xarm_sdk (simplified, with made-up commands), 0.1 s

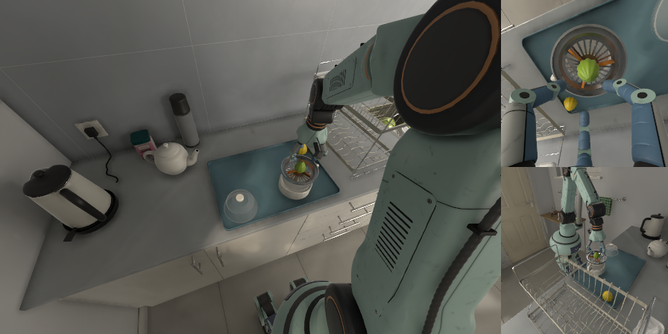R 422 -150 182, 12 -4 -99, 74 67 6, 63, tips 0 -39 147, 34 19 147, -34 20 147. Base. Camera 45 185 675, 60 -21 -77, -33 -95 0
arm.set_servo_cartesian([422.3, -149.5, 182.4, 176.3, 6.5, 131.7])
arm.set_gripper_position(377)
arm.move_thumb(0.0, -39.5, 146.8)
arm.move_index(34.2, 19.4, 146.5)
arm.move_middle(-34.5, 19.6, 146.5)
base.move(0.0, 0.0, 0.0)

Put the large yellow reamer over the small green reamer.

arm.set_servo_cartesian([448.9, -169.5, 179.0, 170.2, 17.5, 128.4])
arm.set_gripper_position(379)
arm.move_thumb(0.0, -39.1, 146.7)
arm.move_index(34.6, 19.7, 146.6)
arm.move_middle(-34.7, 19.5, 146.6)
base.move(-0.1, 0.2, 0.0)
